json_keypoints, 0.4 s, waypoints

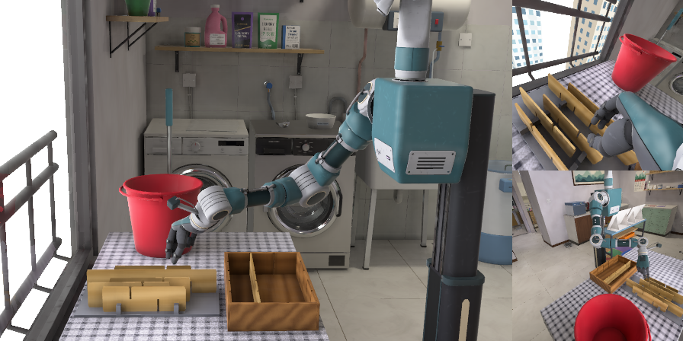R 590 -251 868, 31 4 -95, 32 -95 6, 15, tips 15 32 124, 21 63 126, 4 62 125, -10 38 59, -21 37 55. Base. Camera 567 1438 1502, -11 -97 -23, -99 11 2
{"arm": {"points": [553.4, -255.5, 982.1, 584.8, -234.0, 866.9, 596.1, -267.5, 869.2], "thumb": [14.9, 31.8, 124.4], "index": [20.9, 62.5, 125.7], "middle": [3.8, 62.0, 125.4], "ring": [-10.1, 37.7, 58.6], "little": [-21.1, 37.5, 54.8]}, "base": [0.0, 0.0, 0.000]}

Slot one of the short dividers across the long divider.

{"arm": {"points": [587.4, -246.2, 968.2, 645.3, -230.4, 862.8, 645.2, -265.7, 863.4], "thumb": [15.1, 32.5, 123.9], "middle": [3.8, 61.9, 125.5], "ring": [-10.3, 37.6, 58.8], "little": [-20.4, 37.6, 54.6]}, "base": [-0.2, 0.0, 0.000]}
